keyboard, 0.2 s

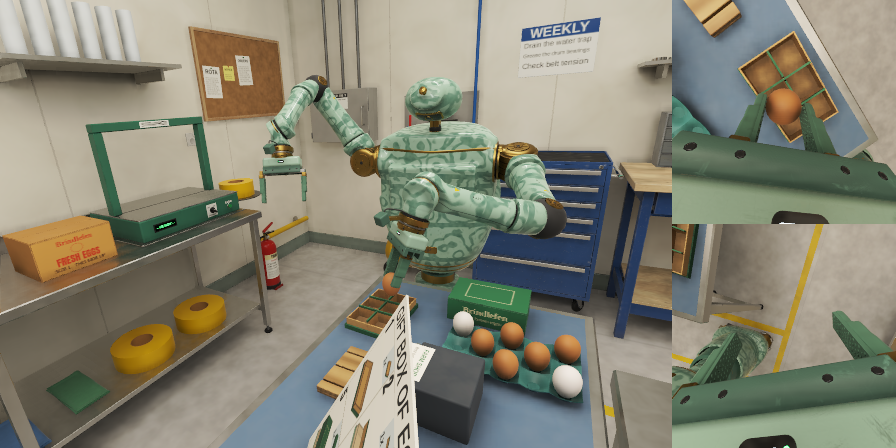R -172 255 1057, -1 94 -33, -100 0 5, 110. L 108 387 761, -35 94 -6, -18 -1 98, 41. Base. Camera 501, -2 31 95, 100 6 0

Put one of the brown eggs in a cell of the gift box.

L> a3 f1 s1 x2
